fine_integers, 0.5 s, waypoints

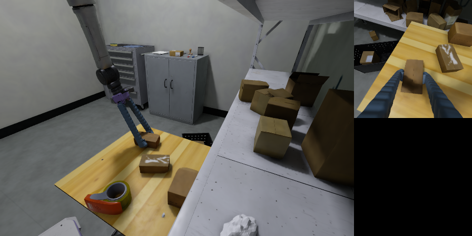R 762 8 38, 22 -38 -90, -86 -51 0, 82. Camera 332 -663 620, 63 61 -49, 70 -71 1
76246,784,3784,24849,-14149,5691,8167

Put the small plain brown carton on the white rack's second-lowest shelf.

75968,62,15948,24835,-14179,5708,7823
